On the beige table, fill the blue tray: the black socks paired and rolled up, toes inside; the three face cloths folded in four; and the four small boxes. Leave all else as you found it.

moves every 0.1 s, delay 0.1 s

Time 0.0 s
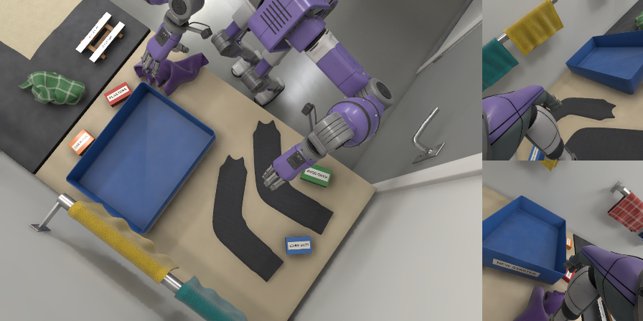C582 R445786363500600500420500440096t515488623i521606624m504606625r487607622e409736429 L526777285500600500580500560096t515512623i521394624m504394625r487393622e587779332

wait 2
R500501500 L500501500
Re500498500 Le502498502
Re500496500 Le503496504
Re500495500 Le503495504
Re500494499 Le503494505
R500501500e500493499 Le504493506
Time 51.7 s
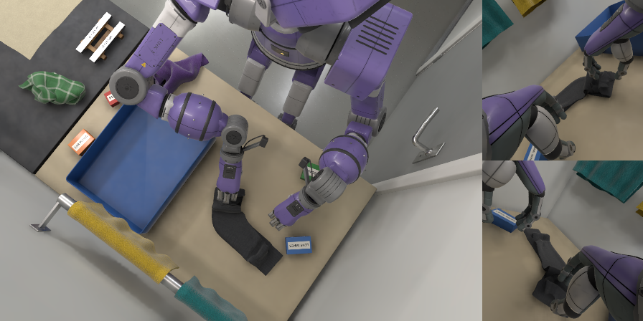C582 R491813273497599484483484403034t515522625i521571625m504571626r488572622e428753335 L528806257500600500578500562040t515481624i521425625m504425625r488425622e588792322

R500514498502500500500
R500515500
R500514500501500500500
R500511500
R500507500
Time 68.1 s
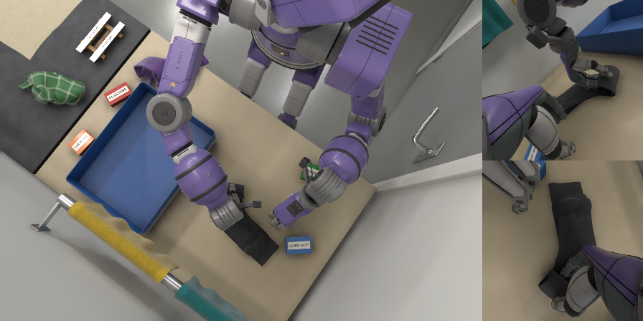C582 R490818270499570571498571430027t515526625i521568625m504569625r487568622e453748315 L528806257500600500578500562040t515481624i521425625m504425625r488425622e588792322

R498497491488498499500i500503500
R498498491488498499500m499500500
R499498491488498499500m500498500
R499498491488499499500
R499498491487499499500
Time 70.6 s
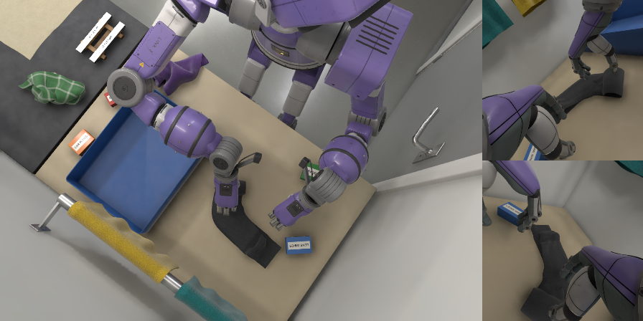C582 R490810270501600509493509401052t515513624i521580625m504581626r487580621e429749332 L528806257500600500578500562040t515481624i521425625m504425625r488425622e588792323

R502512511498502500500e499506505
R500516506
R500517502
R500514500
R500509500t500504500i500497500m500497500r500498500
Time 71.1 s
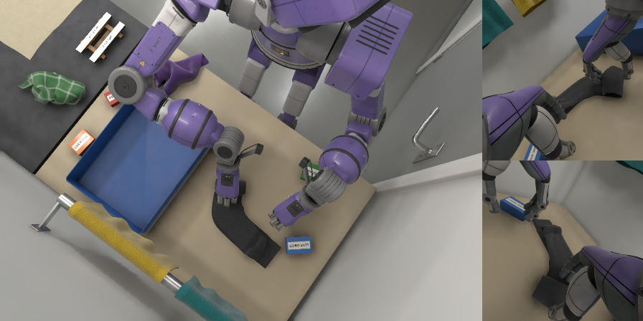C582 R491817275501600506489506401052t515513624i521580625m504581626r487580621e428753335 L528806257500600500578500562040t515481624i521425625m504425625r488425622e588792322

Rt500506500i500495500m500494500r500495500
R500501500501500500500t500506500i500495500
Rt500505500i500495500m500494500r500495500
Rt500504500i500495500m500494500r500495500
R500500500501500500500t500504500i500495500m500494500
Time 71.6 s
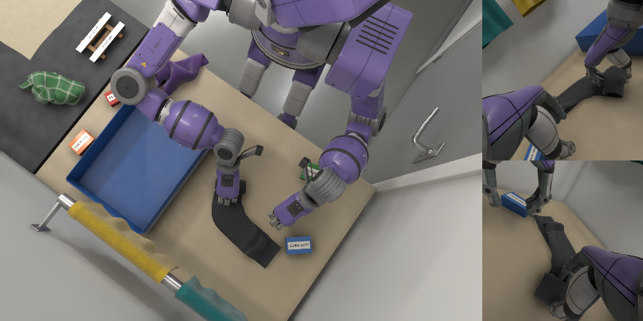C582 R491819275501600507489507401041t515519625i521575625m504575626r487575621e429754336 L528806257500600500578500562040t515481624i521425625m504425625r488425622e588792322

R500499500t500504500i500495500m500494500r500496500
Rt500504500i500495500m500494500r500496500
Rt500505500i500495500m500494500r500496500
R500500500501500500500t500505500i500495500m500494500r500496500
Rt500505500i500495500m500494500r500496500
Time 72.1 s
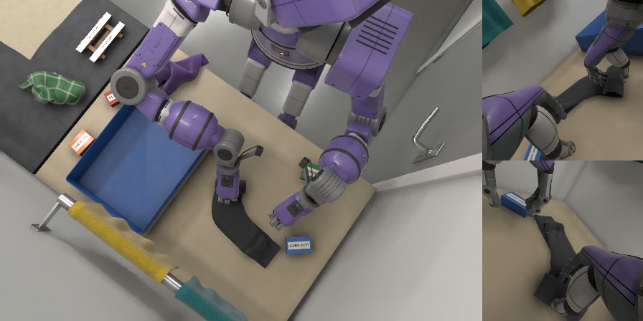C582 R491819275501600508489508401026t515525625i521567625m504565626r487569621e429754335 L528806257500600500578500562040t515481624i521425625m504425625r488425622e588792322

Rt500505500i500495500m500494500r500496500
R500500500501500500500t500505500i500495500m500494500r500496500
Rt500505500i500495500m500494499r500496500
R500499500t500505500i500494500m500493499r500496500
Rt500506500i500494500m500494500r500496500
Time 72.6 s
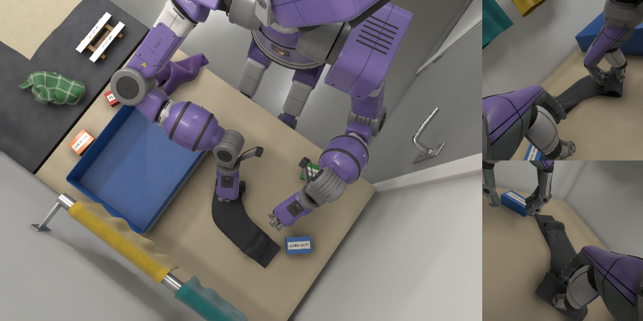C582 R491819275501600509489509401011t515532625i521559626m504557626r487563621e429754335 L528806257500600500578500562040t515481624i521425625m504425625r488425622e588792322

R500499500501500500500t500506500i500494500m500494500r500496500
Rt500508499i500493499m500493499r500496500
Rt500504499i500492499r500496500
Rt500507498m500496498r500495500
R500500500501500500500t501519494i499491496m501493496r500491500
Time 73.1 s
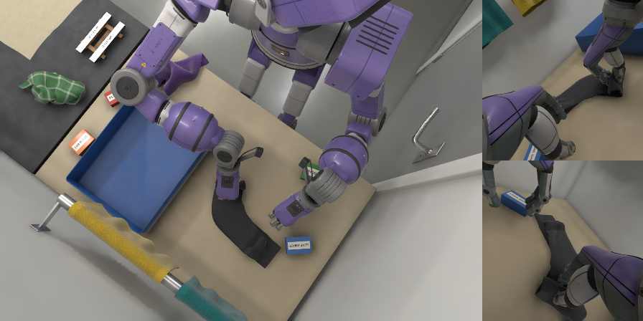C582 R491818275501599510489510401005t515533626i521554626m504552627r487557621e429753335 L528806257500600500578500562040t515481624i521425625m504425625r488425622e588792322

R500498500505500499500t503532489i498486494m501491495r500492500
R500496500509500499500t504539483i497481491m501488493r500494500
R500495499512500499500
R500494499515500499500
R500494499517500498500t504536483e508488485
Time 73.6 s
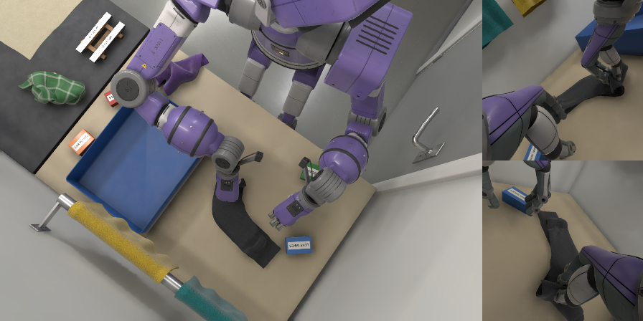C582 R491817276502598522490522403001t515536626i523553626m502552626r487547622e430751332 L528806257500600500578500562040t515481624i521425625m504425625r488425622e588792322

R500495499518500498500
R500497499517499499500
R500498498517499499500
R500499496517499499500
R500500496517499500500
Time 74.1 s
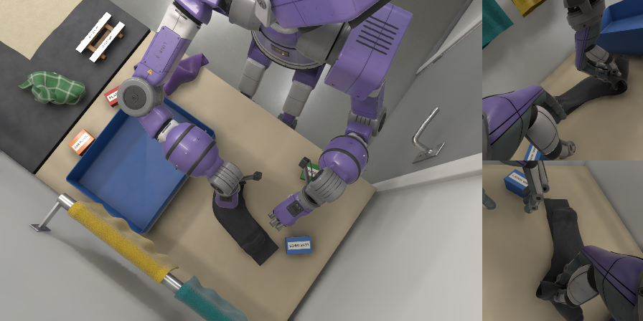C582 R491814276504585552492552415001t515536626i524552626m502550626r487547621e437747324 L528806257500600500578500562040t515481624i521425625m504425625r488425622e588792322

R499501497516498500500
R500501497516498500500
R500501497512499500500
R500500499508499500500
R500500500
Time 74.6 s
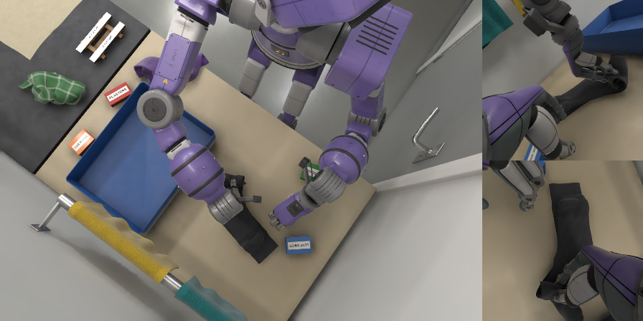C582 R491814275503567574494574433000t515536626i524552626m502550625r487547621e449747317 L528806257500600500578500562040t515481624i521425625m504425625r488425622e588792322

R500500500501500500500
hold
hold
hold
hold
R500501497501500500500
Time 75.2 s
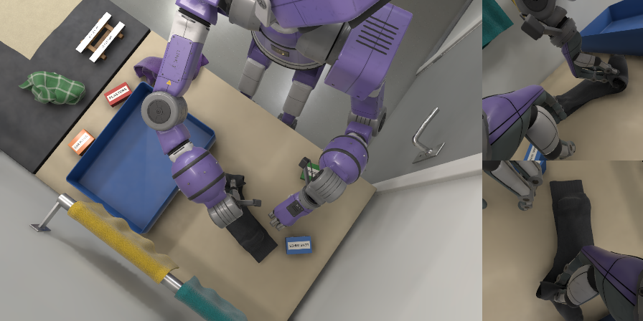C582 R491814276503564577494577436000t515536626i524552626m502550625r487547621e451747316 L528806257500600500578500562040t515481624i521425625m504425625r488425622e588792322

R499502494502499500500
R499503492503499500500
R499503491503499500500
R499503490503498500500
R499503490503498501500
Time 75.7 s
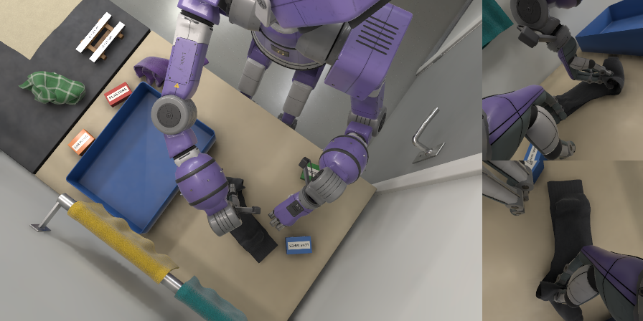C582 R490815272502561579495579439000t515536626i524552626m502550625r487547621e457747313 L528806257500600500578500562040t515481624i521425625m504425625r488425622e588792322

R499503490
R500503490499498501500
R500503491497498501500
R499504492496498501500
R499503494496498501500
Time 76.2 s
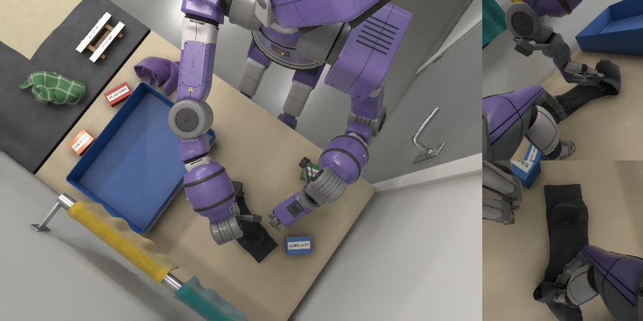C582 R490817267499561579496579439000t515536626i524552626m502550625r487547621e467746310 L528806257500600500578500562040t515481624i521425625m504425625r488425622e588792322

R500502496496499501500
R500501498
hold
hold
R500502498498500499500
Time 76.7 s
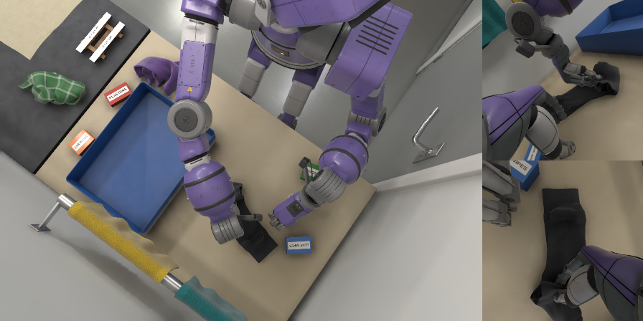C582 R490818265497564577496576436000t515536626i524552626m502550625r487547621e467746311 L528806257500600500578500562040t515481624i521425625m504425625r488425622e588792322

R500503497496501499500
R499504498496501499500
R499504498495501500500m503490495
R499502498492500500500t502527488i496488494m503494496r500503500
R500500499489500500500t501511496i497499498m501503499r500507500e473497507
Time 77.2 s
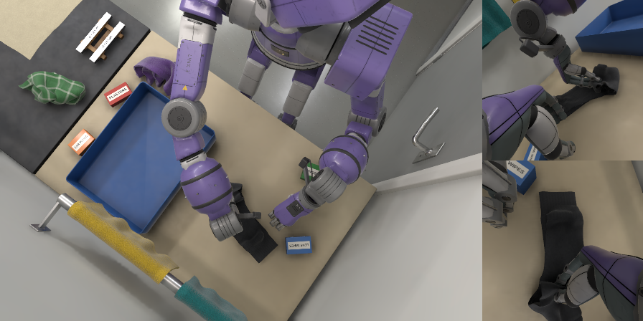C582 R490820264498570571496571430000t516536626i523552626m503550626r487547621e463747312 L528806257500600500578500562040t515481624i521425625m504425625r488425622e588792322

R499499500488501500500t500499499i499510501m501509500r500512500
R499499501487501500500t499497499i500507499m500509499r500510500
R500499501488500500500t499496500m501507500r500508500
R500499500488500500500t499496500
R500499500488500500500m500501500
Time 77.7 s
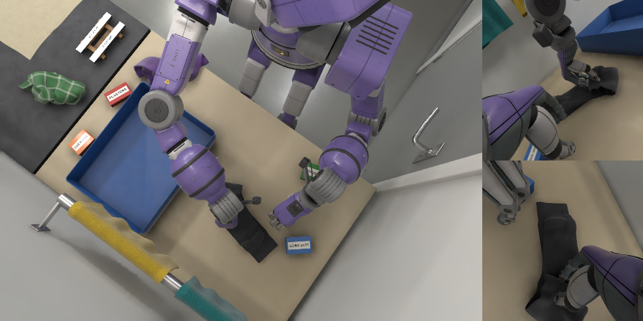C582 R489819263498585553496553415013t515533624i521561625m504561625r487560621e449746316 L528806257500600500578500562040t515481624i521425625m504425625r488425622e588792323

R500499501487500500500t500497500i500502500m500502500r500503500
R499499500487500500500t500493500i500507500m500507500r500508500
R499500500488500499500
R500500500488500499500
R500501500488500499500
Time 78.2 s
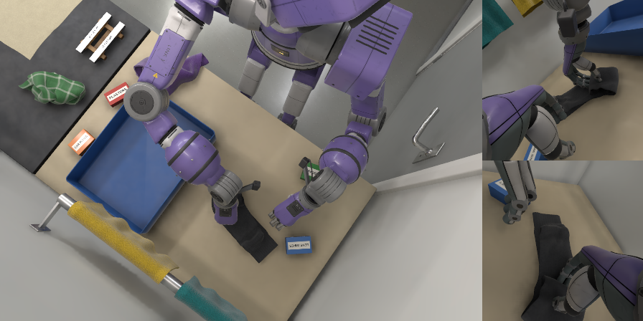C582 R489819262499595532496532405027t515526624i521567625m504568625r487568621e440747322 L528806257500600500578500562040t515481624i521425625m504425625r488425622e588792322

R500500499487500499500
R499500499487500500500
R499501499488500500500e491504509
R500500499489500499500
R500496499493500499500
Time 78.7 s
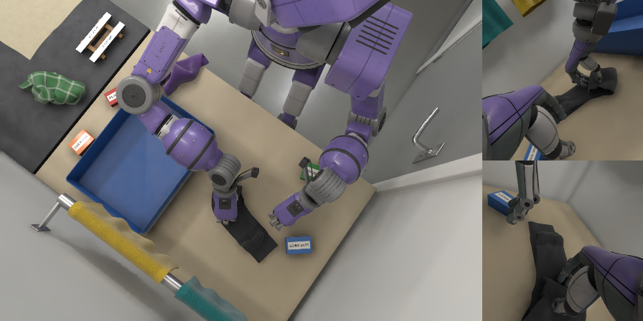C582 R489820261500600509496509400029t515525625i521568625m504569625r487569621e434750328 L528806257500600500578500562040t515481624i521425625m504425625r488425622e588792322

R500492500t501500500
R500487500
R500484500500500500500i500501500r500501500
R500484503498500500500t500499500
R501486507497500500500
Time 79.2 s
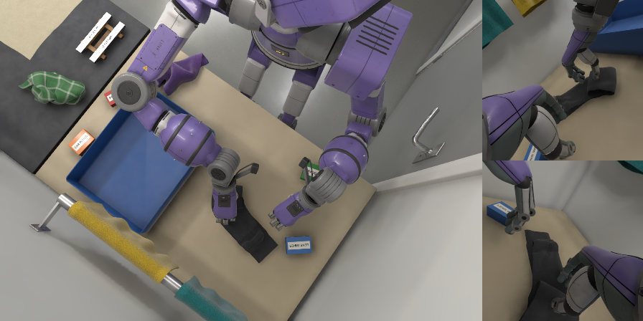C582 R489814261500600504496504400029t515525624i521569625m504569625r487569621e431748329 L528806257500600500578500562040t515481624i521425625m504425625r488425622e588792322

R501489512496500500500
R502492515495501500500e492499508
R502495517495501501500
R502496516495501501500
R501499514496500500500
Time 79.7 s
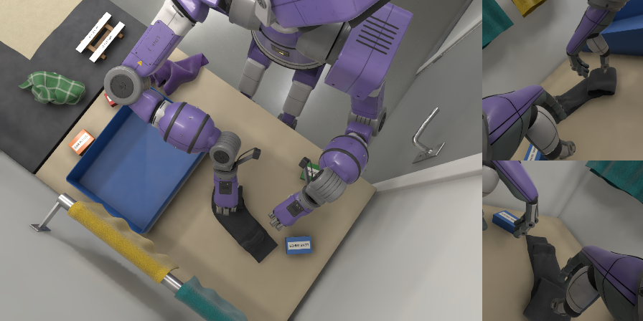C582 R490809268500600495495495400030t515524624i521569625m504569625r487570621e427748333 L528806257500600500578500562040t515481624i521425625m504425625r488425622e588792322

R501499509497500500500
R501499504498500500500
hold
hold
R500502499501501500500t500498500i500503500m500503500r500502500
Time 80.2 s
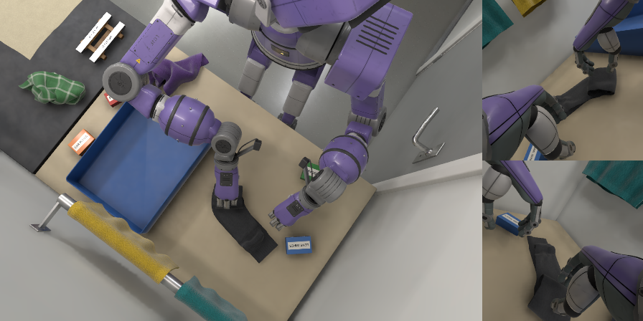C582 R490808271500600491495491401030t515524624i521569625m504569625r487570621e426750336 L528806257500600500578500562040t515481624i521425625m504425625r488425622e588792322

R499503498502501500500t500492500i500508500m500509500r500508500
R499503498502501500500t500487500i500513500m500514500r500512500
R499503498501501500500t500483500i500516500m500516500r500514501
R500503498501501500500t500483500i500516500m500516500r500516500
R500503498502501500500r500512500
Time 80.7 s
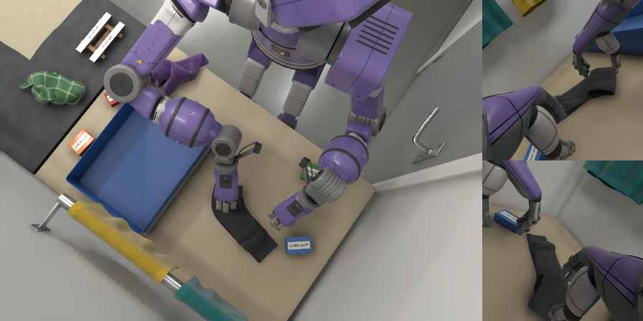C582 R490810270499600494493494400060t515510625i521585625m504585626r487584622e426750335 L528806257500600500578500562040t515481624i521425625m504425625r488425622e588792322

R500503498502501500500
R499504498501501500500
R499504498501501500500
R499503498502501500500
R500503498502502500500
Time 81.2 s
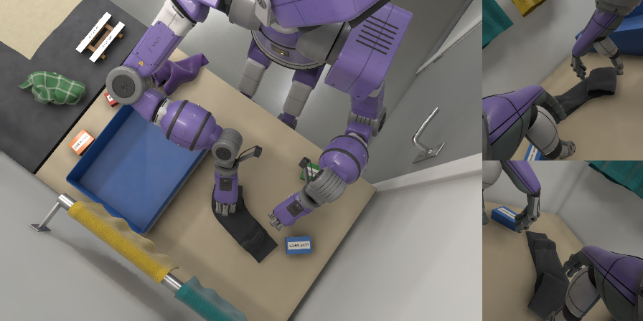C582 R490811269499600496491496400077t515500625i521592625m504593625r487593622e428750334 L528806257500600500578500562040t515481624i521425625m504425625r488425622e588792322

R500504498
R500507499
R500511500501500500500
R500513500
R500514500e502504501
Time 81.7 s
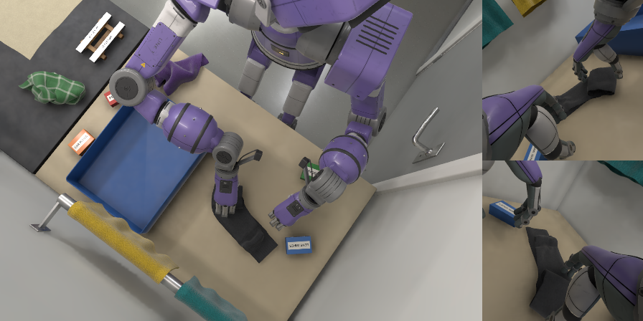C582 R489815268500600499489499401077t515500625i521592625m504593625r487593622e429752334 L528806257500600500578500562040t515481624i521425625m504425625r488425622e588792322

R499514500e502504501
R500512500t500502500i500497500m500497500r500498500e502505501
R500508501t500508500i500491500m500492500r500492500e501503501
R500502502501500499500t500511500i500487500m500488500r500488500
R500500503502500499500t500511500i500487500m500488500r500488500
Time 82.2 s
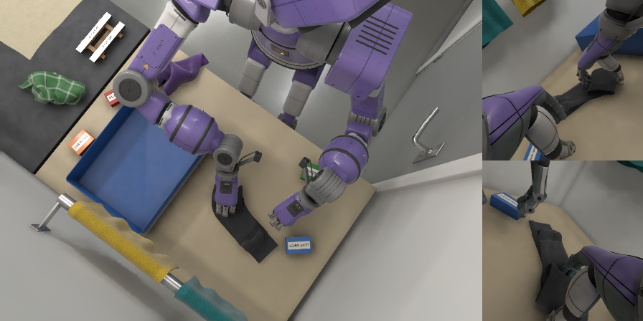C582 R489821269500600499489499401068t515505625i521587625m504588625r487589622e430754334 L528806257500600500578500562040t515481624i521425625m504425625r488425622e588792323

R500500503502500500500t500510500i500488500m500488500r500488500
R501499502502500500500t500510500i500488500m500488500r500488500
R501499502502500500500t500510500i500488500m500488500r500488500
R500500503502500500500t500510500i500488500m500487500r500487500
R500500503502500500500t500510500i500489500m500488500r500488500
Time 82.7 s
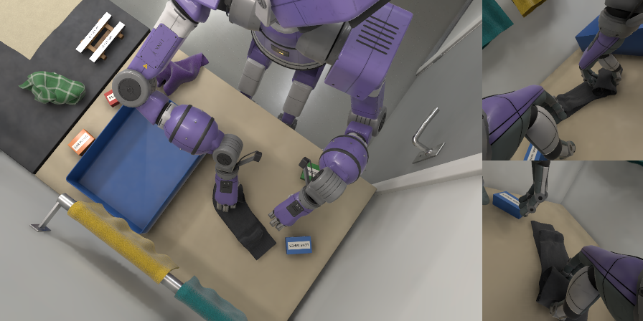C582 R490821270500600503489503401033t515520625i521568625m504569626r487570622e430754334 L528806257500600500578500562040t515481624i521425625m504425625r488425622e588792323

R500500502502500500500t500511500i500495500m500494500r500494500
R500500502502500500500t500509500i500498500r500495499
R500500502502500500500t501512497i499492498m500495498r500492500
R500500503t502522492i499484495m500490497r500491500
R500500503502500499500t502527489i499481493m500488496r501492500
